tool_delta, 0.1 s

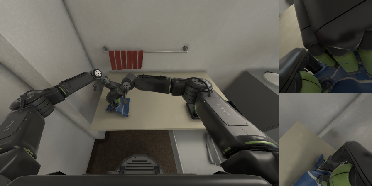R -155 505 335, -1 100 2, -100 -1 -1, 0, tips 16 37 126, 22 51 126, 4 53 126, -12 48 122, -27 49 109. L -155 540 431, 1 100 -8, -99 0 -12, 0, tips 14 -38 123, 16 -54 125, 5 -52 125, -13 -47 122, -28 -49 109. Base. Head 0 49. Camera 1360, 0 75 66, 100 0 0

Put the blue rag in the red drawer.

R500500498500500500499t504536483i497480491m501490495r500500500l500500500 L500500498500499500500t504472487i504519492m500509496r500500500l500499500 B500500500
